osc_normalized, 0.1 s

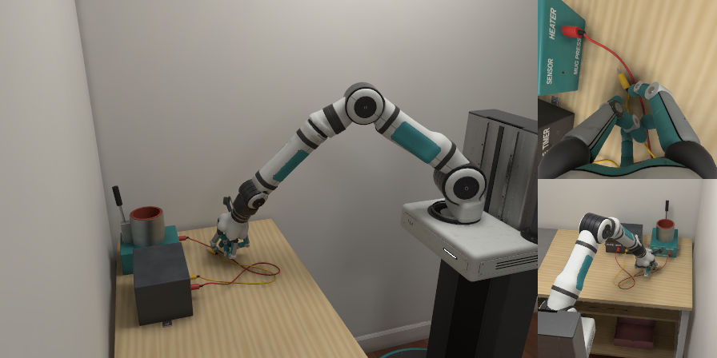R 699 -299 36, 36 -36 -86, -60 61 -51, 39, tips 0 28 100, 15 -5 147, 16 22 108, -16 21 108, -15 -5 146. Base. Camera 906 969 773, -26 -89 -37, -96 28 -1

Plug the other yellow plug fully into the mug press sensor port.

[0.001, -0.005, -0.001, 0.001, 0.003, -0.014, 0.51, 0.000, 0.000, 0.000, 0.000, 0.000, 0.000, 0.000, 0.000, 0.000, 0.000, 0.000, 0.000, 0.000, 0.000, 0.000, 0.000, 0.000, 0.000]
